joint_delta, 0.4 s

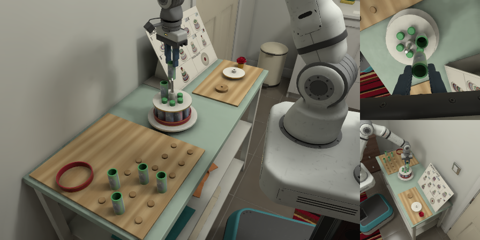R joints 21 25 108 1 46 -83, 556 -177 987, 0 0 -100, 88 -48 0, 27. Torso joints 530. Base. Camera 238 690 1447, 25 -75 -62, -95 -32 0

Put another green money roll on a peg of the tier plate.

R500534513500453500498 B500500500
